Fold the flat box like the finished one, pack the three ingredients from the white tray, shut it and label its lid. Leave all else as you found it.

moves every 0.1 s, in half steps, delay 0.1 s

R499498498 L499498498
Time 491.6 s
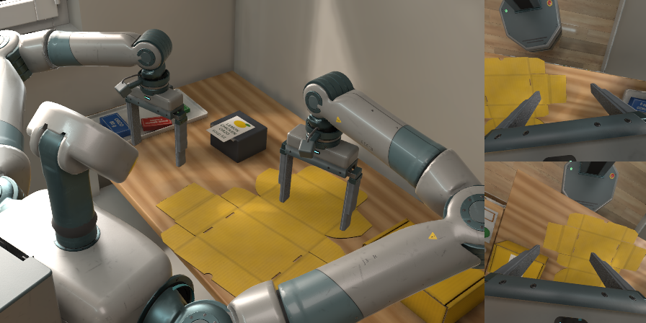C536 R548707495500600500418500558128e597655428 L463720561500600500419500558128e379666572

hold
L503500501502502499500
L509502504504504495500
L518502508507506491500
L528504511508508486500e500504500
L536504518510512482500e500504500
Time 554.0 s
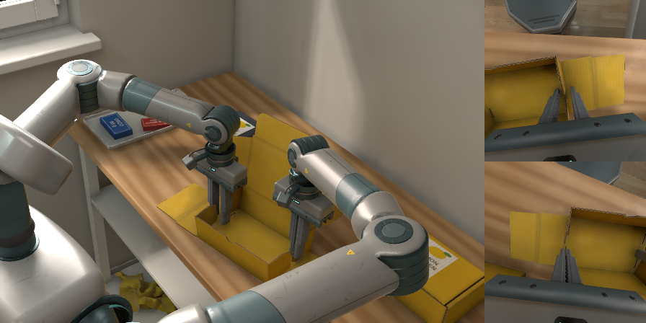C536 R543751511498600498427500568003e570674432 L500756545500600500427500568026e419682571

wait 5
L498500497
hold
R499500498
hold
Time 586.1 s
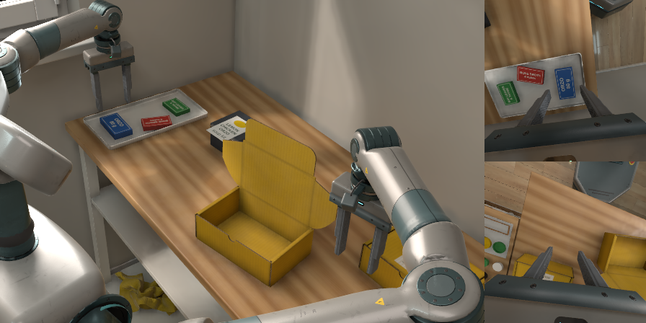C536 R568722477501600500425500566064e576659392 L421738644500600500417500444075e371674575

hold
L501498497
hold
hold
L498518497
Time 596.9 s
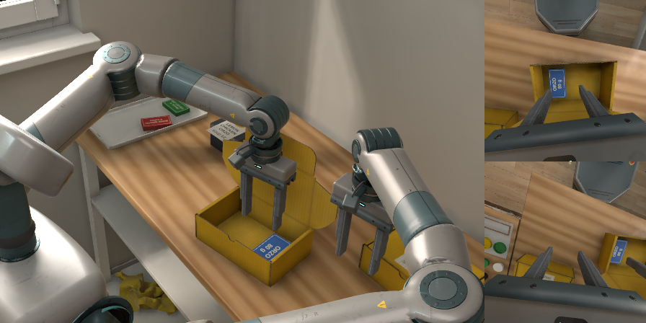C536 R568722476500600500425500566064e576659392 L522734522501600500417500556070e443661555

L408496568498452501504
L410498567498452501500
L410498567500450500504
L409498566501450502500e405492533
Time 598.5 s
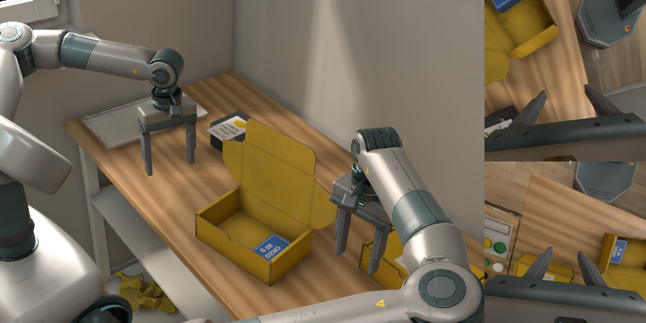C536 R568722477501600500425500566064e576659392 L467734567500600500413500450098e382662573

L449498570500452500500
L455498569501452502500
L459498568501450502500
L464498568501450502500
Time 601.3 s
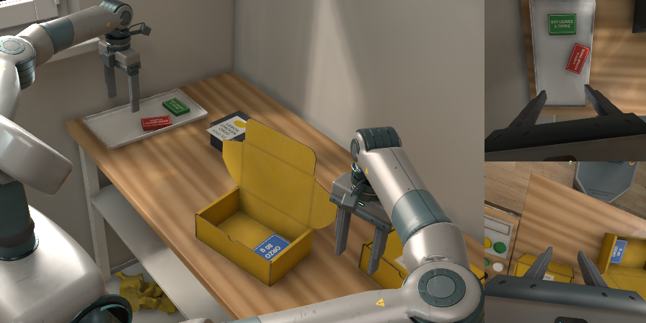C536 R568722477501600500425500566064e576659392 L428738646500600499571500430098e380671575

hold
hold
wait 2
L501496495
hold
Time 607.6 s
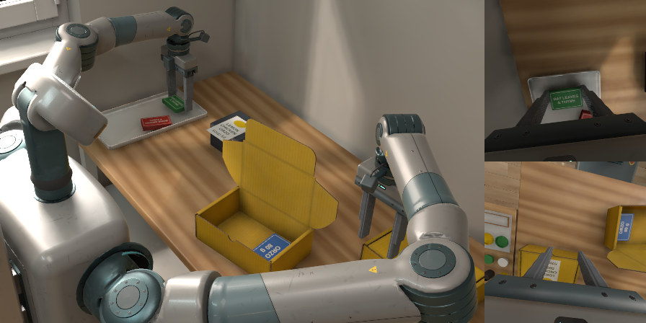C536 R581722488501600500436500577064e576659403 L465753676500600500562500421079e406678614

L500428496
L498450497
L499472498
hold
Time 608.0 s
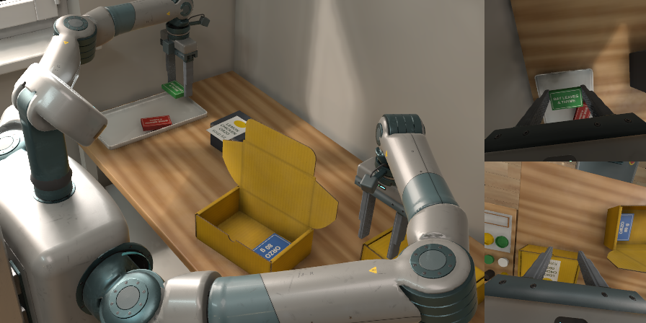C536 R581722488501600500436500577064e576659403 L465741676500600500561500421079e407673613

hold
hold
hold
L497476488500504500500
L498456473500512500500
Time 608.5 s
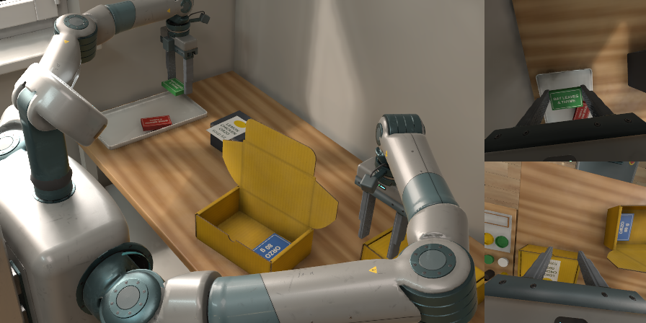C536 R581722488501600500436500577064e576659403 L465740676500600500561500421079e407672613

L498454445500524500500e459468494
L499466419500536500500
L498484403500544500500
L498494399499548498500
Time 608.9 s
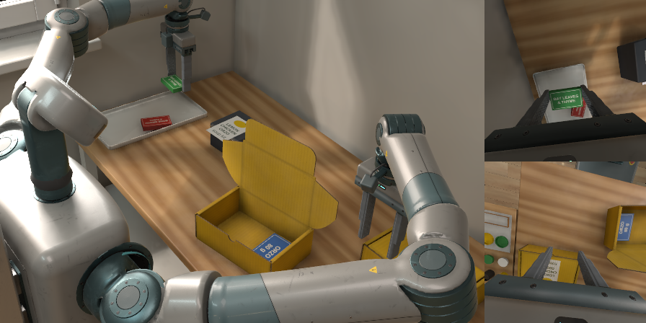C536 R581722488501600500436500577064e576659403 L465734670500600501553501415079e401668613

L499498401497550499500
L498498403497552499500
L499498405498552501500
L501496407498550501500
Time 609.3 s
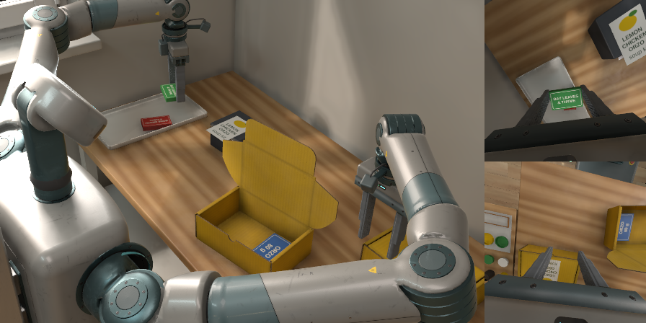C536 R581722488501600500436500577064e576659403 L465734654500600501528501404079e390667612

L499496408498550501500
L498498410498550501500
L497498413497550499500
L499498412497550499500e482498497
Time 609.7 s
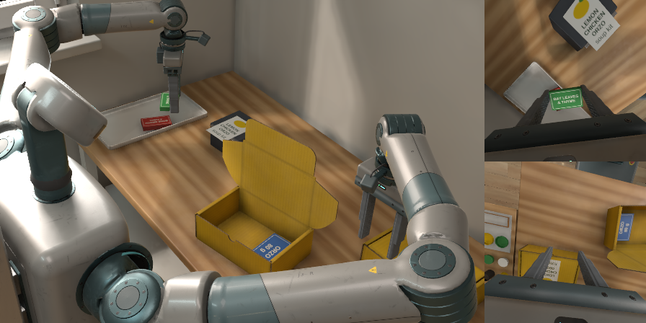C536 R581722488501600500436500577064e576659403 L465734639500600501499501400079e384668612

L500496414499550498500e486494496
L500498414500550500500
L498498415500550500500
L498498415498550501500
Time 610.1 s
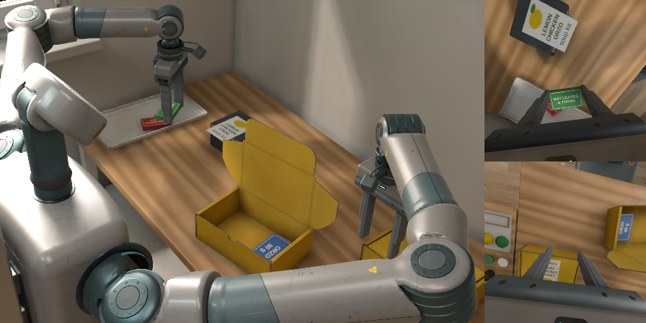C536 R581722488501600500436500577064e576659403 L465734626500600501471501404079e381667611

L498496415498550501500
L500498414498550501500
L499498412498550501500
L499498412498550501500
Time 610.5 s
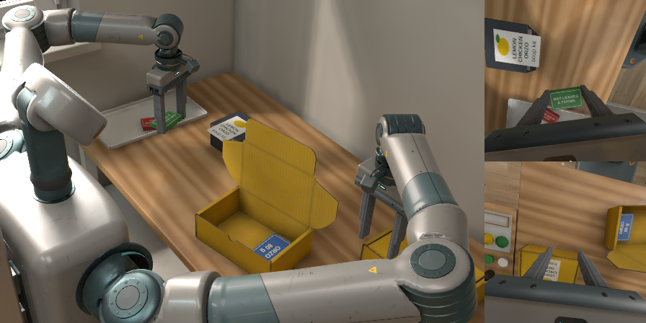C536 R581722488501600500436500577064e576659403 L465734612500600501445501416079e380667611

L499498412497548499500
L498498410499548498500e513488499
L499498408499550498500
L501498407500550500500
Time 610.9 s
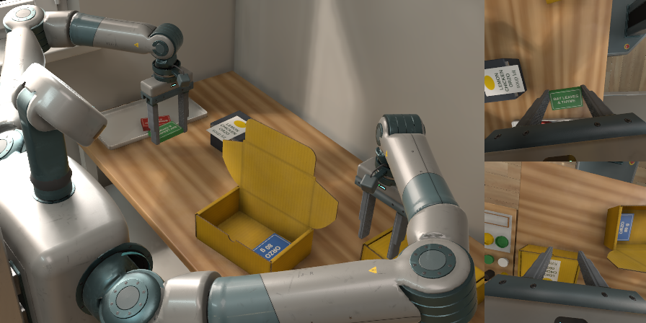C536 R581722488501600500436500577064e576659403 L465734598500600500424500434079e381667611

L503498407498550501500
L508498407498550501500
L515498407498550501500
L522498408500550500500e567476500
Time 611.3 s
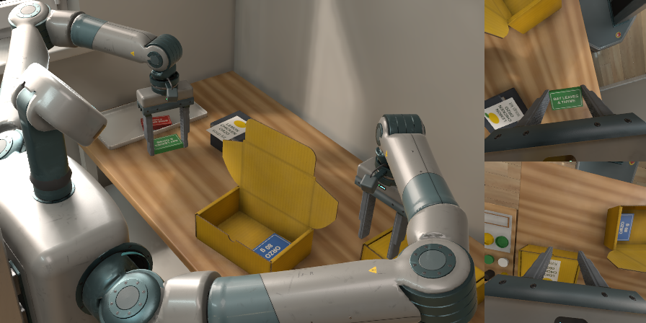C536 R581722488501600500436500577064e576659403 L466734583500600500409500458079e385664611

L534498408500550500500e581474499
L542498410500550500500e592470494
L553498413497550499500e602476491
L562498417497550499500e609480489
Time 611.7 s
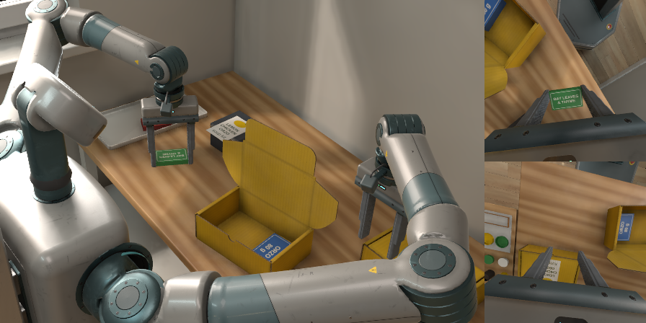C536 R581722488501600500436500577064e576659403 L470734569500600501401500486079e397660611

L572498422497550499500e618484483
L582500426499550498500e624488478
L588498429499550498500e624488470
L592500432499550498500
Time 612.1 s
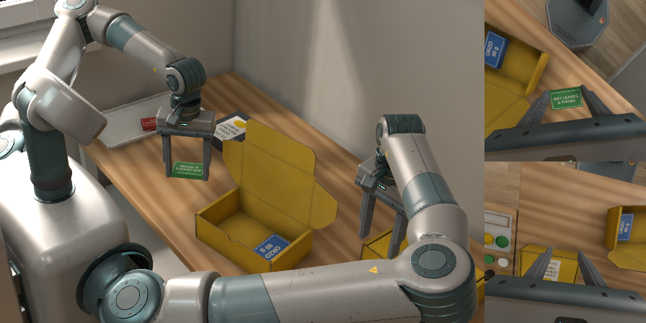C536 R581722488501600500436500577064e576659403 L482734556500600500401500514079e416656608

L593498433499548498500
L593498433499548498500
L595498432499550498500
L593502433501550497500e610506451
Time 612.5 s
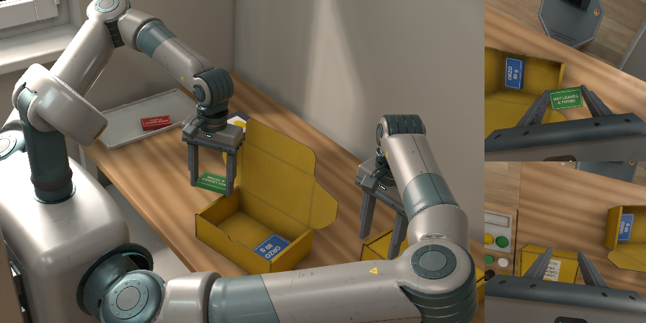C536 R581722488501600500436500577064e576659403 L497734545499600500409500541079e435656602

L584516438501544497500
L570536449501536497500
L543566467499524498500
L521590485
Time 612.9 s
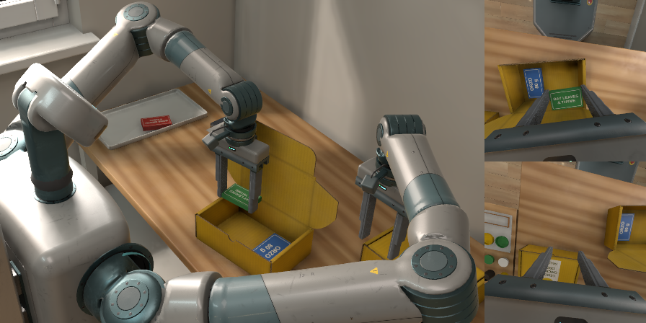C536 R581722488501600500436500577064e576659403 L511736535500600500422500563079e452657595

L504598495
L499588498e516552504
L497570499502500499500
L497552499
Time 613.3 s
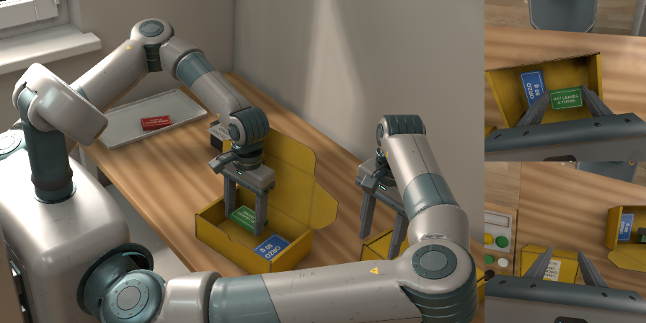C536 R581722488501600500436500577064e576659403 L514751533500600499426500567079e458667594

L498530501
L497514499
hold
hold
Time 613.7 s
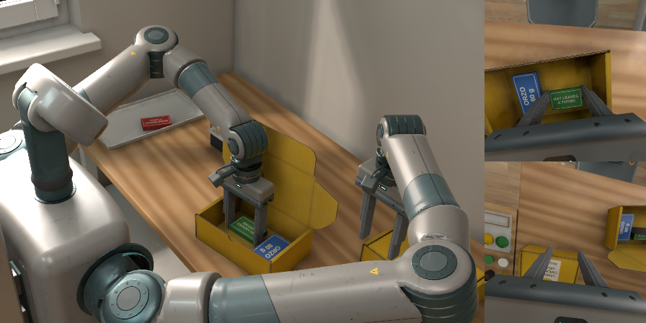C536 R581722488501600500436500577064e576659403 L514757533500600500426500567079e459670594

hold
hold
hold
L497498502
L498500504
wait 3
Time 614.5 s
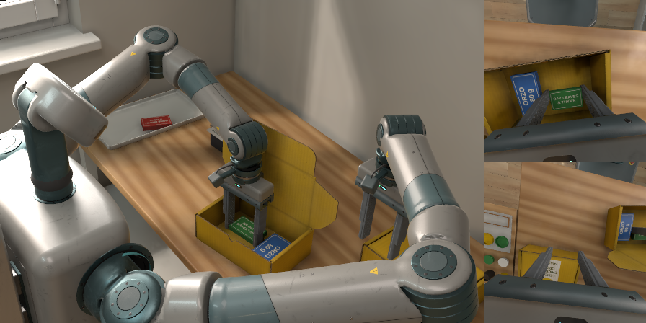C536 R581722488501600500436500577064e576659403 L514758533500600500426500567079e459671594

hold
L496498500500500500510
L496498500500500500507
hold
hold
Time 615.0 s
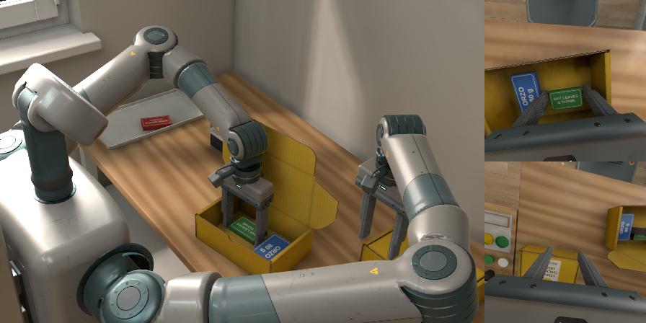C536 R581722488501600500436500577064e576659403 L514758533500600500426500567085e459671594

L498482501
L500454500
L500418500
L497386499
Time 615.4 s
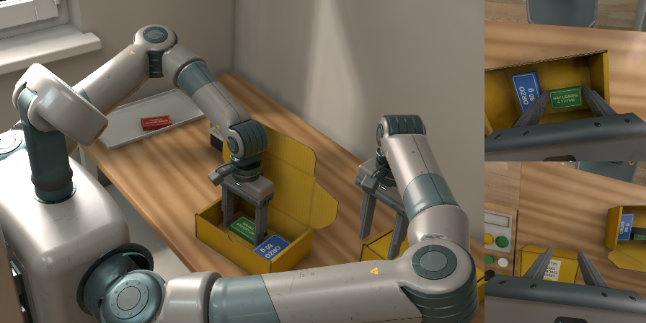C536 R581722488501600500436500577064e576659403 L514756533500600500426500567086e458669594

L483382510500496500500e464432503
L456398528500492500500e439440518
L425430549500484500503e410460537
L398462567500480500500e387484553
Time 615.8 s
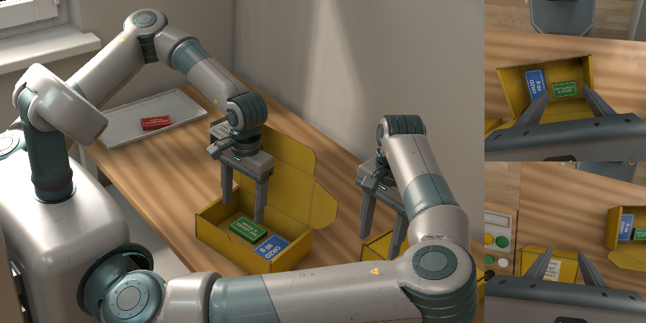C536 R581722488500600500436500577064e576659403 L512738534500600500425500566086e453659595

L385484577498476501500e371500558
L378496581498474501500e361508557
L377498582499474503500e356514551
L378498584501474502500e350520545
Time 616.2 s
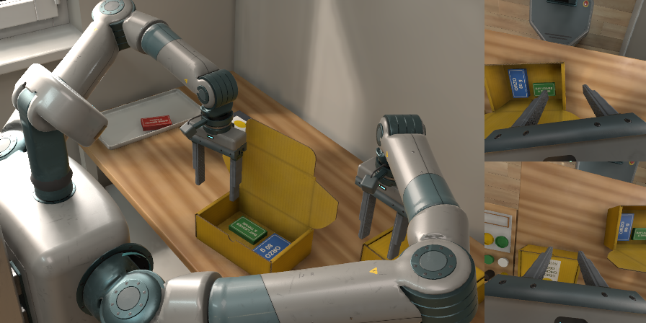C536 R581722488501600500436500577064e576659403 L496734546501600500417501556089e433657604

L386498591501472502503e348528537
L397500601501472502500e347530528
L417500614501470502500
L438500627501470502500
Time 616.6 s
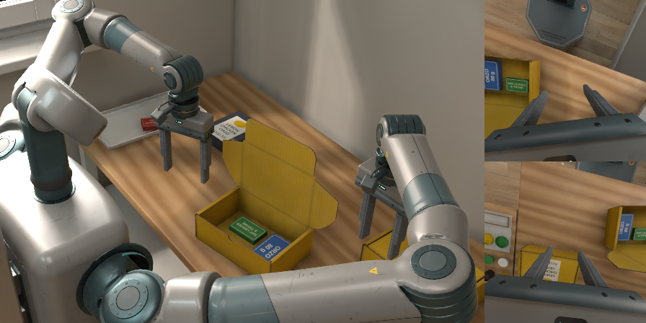C536 R581722488501600500436500577064e576659403 L477734561501600500409501543092e408661610

L467498636501470502500
L490500641501472502500
L512500642501472502500e472520503
L526500642503474501500e497510502
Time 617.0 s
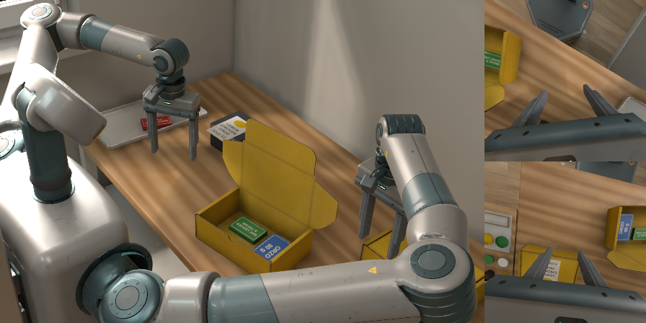C536 R581722488501600500436500577064e576659403 L470734582500600499404500527092e390667612

L532498641503474501500e513502502
L537498641503474501500
L537498641502474499500
L540498642503474498500
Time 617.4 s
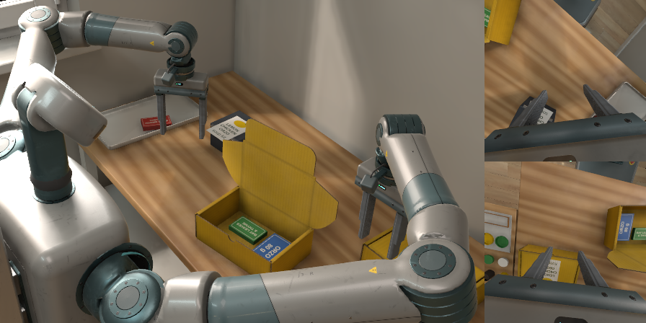C536 R581722488501600500436500577064e576659403 L474734605499600499401500512092e389668612

L540498642503476498500
L540498642504476500500
L539502640503476501500e577502501
L540506639503476501500e587502497
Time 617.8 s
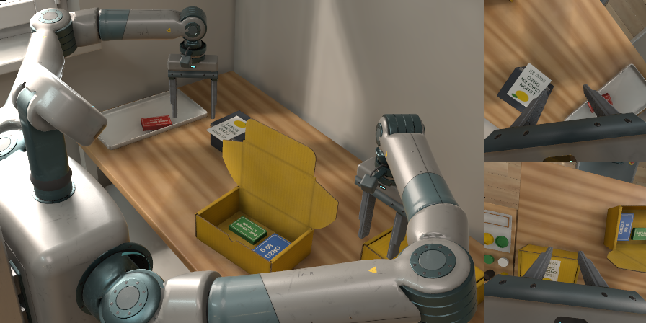C536 R581722488501600500436500577064e576659403 L480734628500600499400500498092e396669613

L538512631504478500500
L534514617504482500500
L528514595503486498500
L522512573503490498500
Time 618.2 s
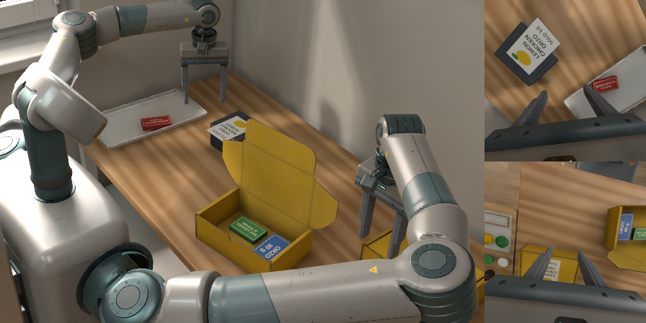C536 R581722488501600500436500577064e576659403 L486736650499600498401499485092e409670613

L516508546
L510502524
hold
hold
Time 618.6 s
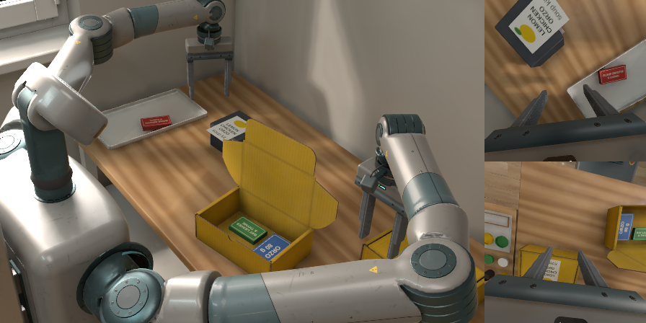C536 R581722488501600500436500577064e576659403 L488738660500600499402500481092e418672612

hold
hold
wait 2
L501498497500498500500
hold
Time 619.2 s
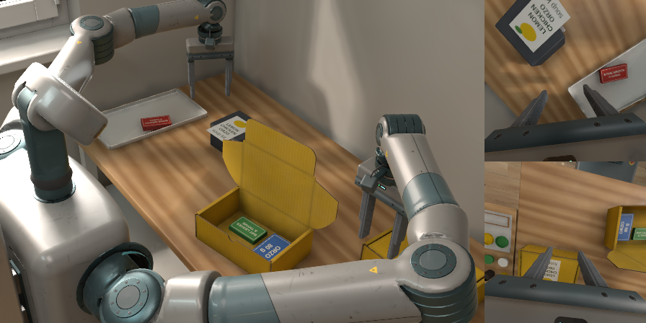C536 R581722488501600500436500577064e576659403 L489737660500600500402500481092e418672612

hold
hold
B499500500
B491501504
B476504510
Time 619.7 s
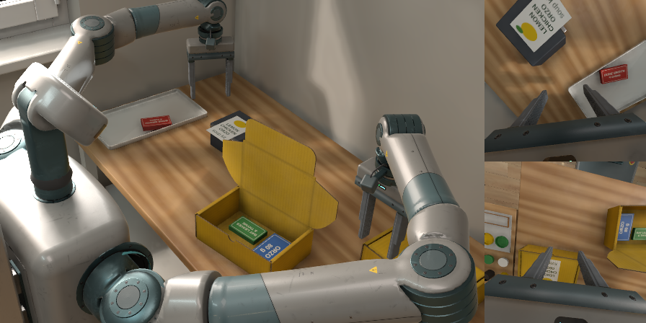C536 R581722488501600500436500577064e576659403 L489738660500600500402500480092e418672612

L495494496 B460506516
B450507519
B448507520
B456506517
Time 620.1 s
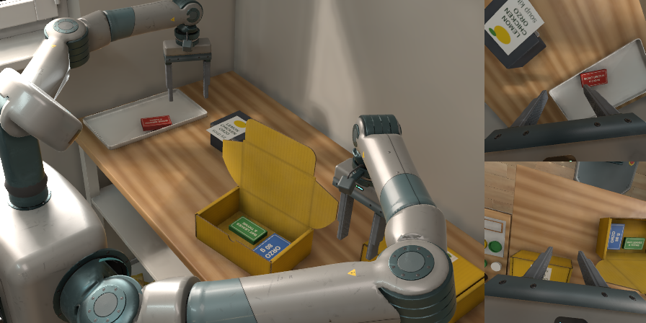C536 R567721487501600500433500574064e566659401 L468737655500600500403500476092e399672604

B471504512
B488502505
hold
L503500498
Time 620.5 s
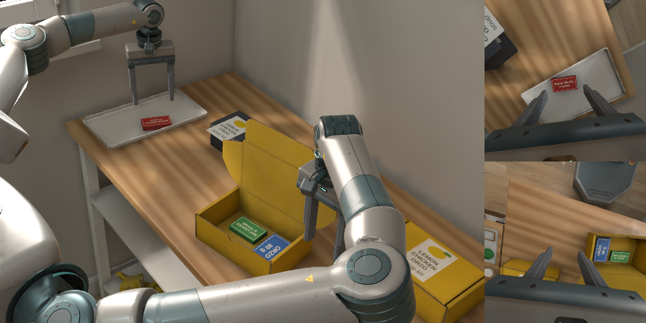C536 R553721485501600500430501572064e556659400 L449737650501600500404501473092e383673596

hold
hold
hold
hold
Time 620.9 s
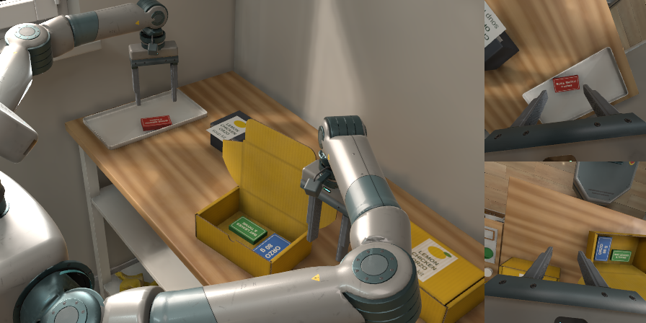C536 R554722486501600500430500572064e556659400 L450738650500600500404500473092e383672596

hold
hold
hold
hold
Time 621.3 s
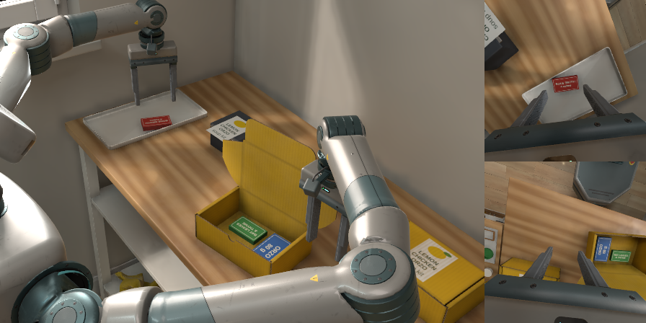C536 R554722485501600500430500572064e556659400 L450738650500600500404500473092e383672596

L498516497
L499540498
L497566499
L497578499
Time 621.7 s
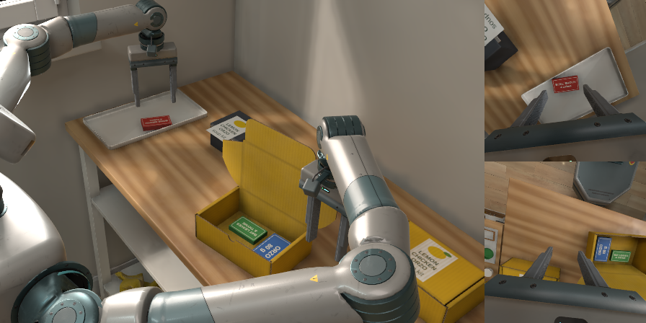C536 R554722485501600500430500572064e556659400 L450740650500600500404500473092e383673597

L496576498
L498566497
L498550497
L501538497
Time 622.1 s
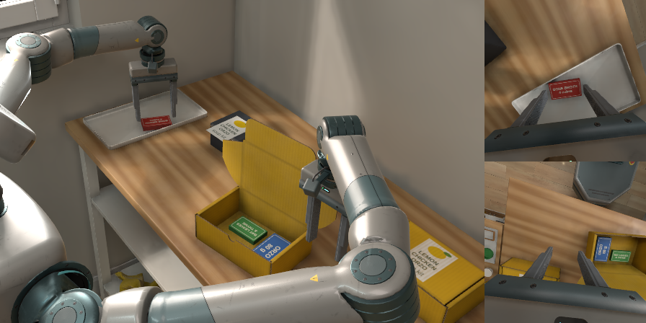C536 R554722485501600500430500572064e556659400 L450752650500600500404500473092e382679597

L499522498
hold
hold
hold
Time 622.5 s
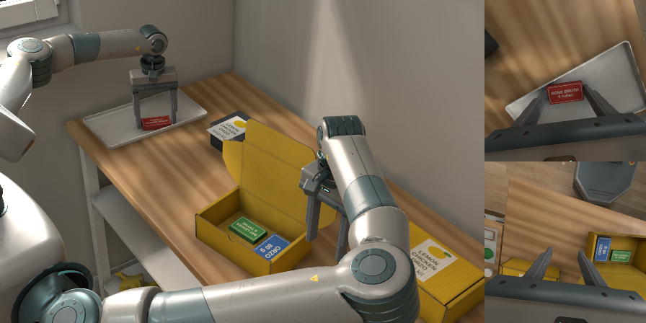C536 R554722485501600500430500572064e556659400 L450757650500600500404500473092e382682598

L501498497500498500496
hold
L501498497500500500496
hold
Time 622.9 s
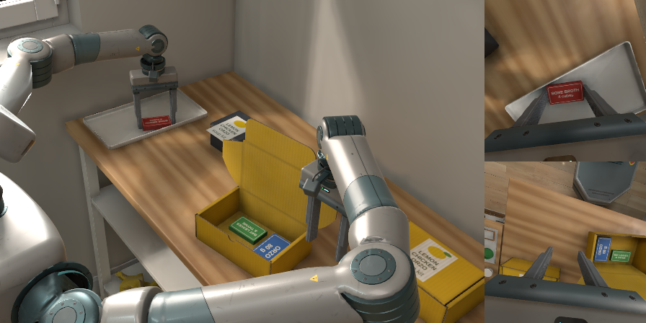C536 R554722485501600500430500572064e556659400 L450758650500600500404500472085e382682598

L498498497500500500496
hold
L499498498500500500496
hold
L499484498500500500506
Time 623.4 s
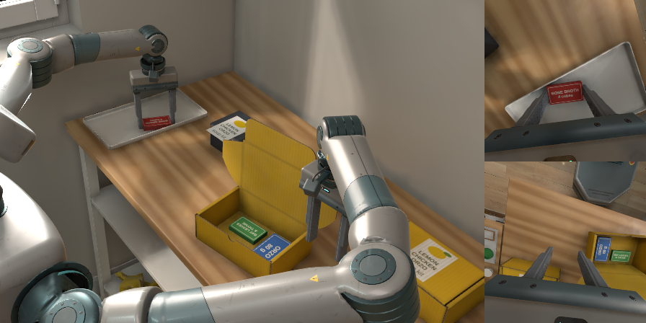C536 R554722485501600500430500572064e556659400 L450758650500600500404500473084e382682598

L499458498
L499430498
L498414497
L498414497
